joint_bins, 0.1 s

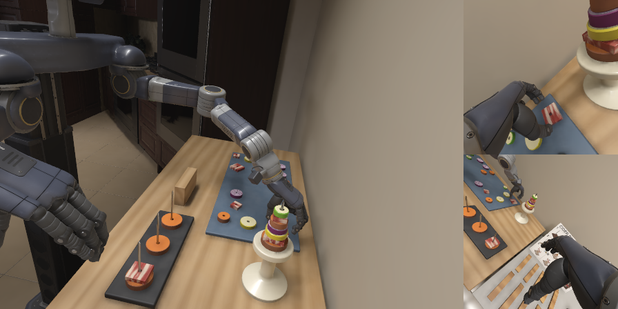R joints 76 82 -42 82 90 -102 -24, 443 -433 273, -1 1 -100, 88 48 0, 96, tips 15 -12 123, 21 106 124, 4 106 125, -13 107 122, -28 104 102. L joints 3 86 -96 42 64 -56 49, 713 23 62, 0 0 -100, -100 0 0, 53, tips 15 -12 125, 24 -81 125, 6 -81 125, -10 -41 66, -21 -39 60. Torso joints 583. Base. Camera 717 -625 542, -24 88 -42, 94 32 12

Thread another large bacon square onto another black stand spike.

128 128 128 128 128 128 128 255 128 128 128 128 128 128 128 128 128 128 128 128 128 128 128 127 126 127 127 126 129 129 137 128 126 128 128 130 128 128 130 128 128 128 128 128 128 128 128 128 128 128
